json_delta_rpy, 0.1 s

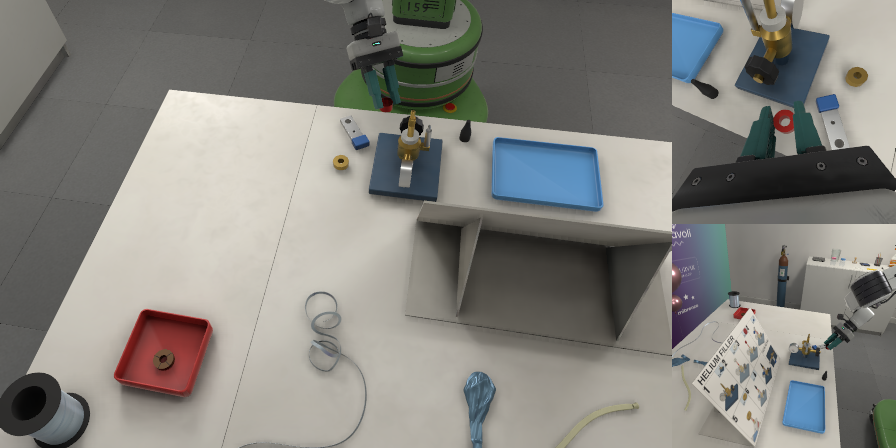R 688 -10 73, 61 38 -70, 53 -85 0, 26. Base. Camera 1486 84 829, -54 -14 -83, -21 98 -3

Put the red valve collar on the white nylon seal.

{"arm": {"position": {"x": 8.3, "y": 4.8, "z": 20.1}, "rotation": {"roll": -0.1, "pitch": 0.0, "yaw": 2.2}, "grip": 0.01}}
